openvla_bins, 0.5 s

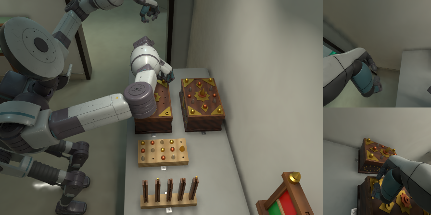R 12 -153 1461, -2 67 74, 90 34 -28, 5, tips 26 39 134, 27 73 137, 9 56 79. L -69 -513 1472, -3 67 74, -72 50 -48, 10, tips 24 -37 133, 26 -79 135, 9 -54 93. Base. Camera 1130, 2 -67 -74

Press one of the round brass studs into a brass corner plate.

128 128 128 128 128 128 14 127 106 140 124 148 142 128 128 128 128 128 128 128 128 128 22 128 128 128 128 128 128 128 128 128 128 128 128
